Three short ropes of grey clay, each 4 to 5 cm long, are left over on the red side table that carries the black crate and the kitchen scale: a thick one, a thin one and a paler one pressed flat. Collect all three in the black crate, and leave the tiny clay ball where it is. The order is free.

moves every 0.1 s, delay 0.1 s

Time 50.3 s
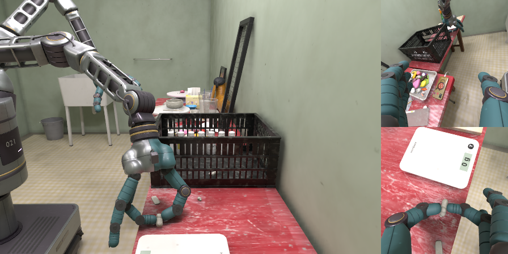C518 R480614397520588457407504465013t500477706i537625732m500518709r463624732e378499497 L405563575553547430416537461202t500620732i537383734m500383734r463383734e307422633

R498477499i500510495m500498500r500510495e499494501
R499484499i500512494r500512494
Ri500510495m500497499r500510495
Rt500502500r500506496
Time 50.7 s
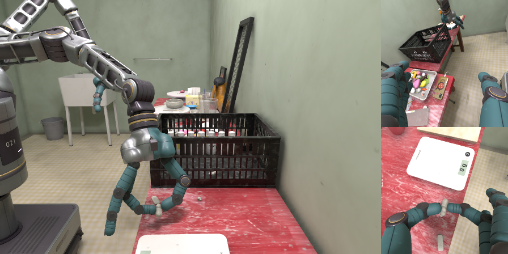C518 R480607397520588457407504465013t500477707i537635727m500518710r463635727e377496498 L405563575553547430416537461202t500620732i537383734m500383734r463383734e307422633

Ri500504498r500504497
Rr500503498
Ri500502499
R499499500
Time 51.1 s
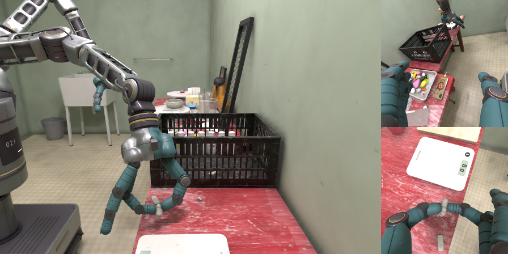C518 R480607397520588457407504465013t500478707i537641724m500518711r463641723e377496498 L405563575553547430416537461202t500620732i537383734m500383734r463383734e307422633

Ri500501499r500501500
hold
R499499500
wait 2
R500488501500498501500
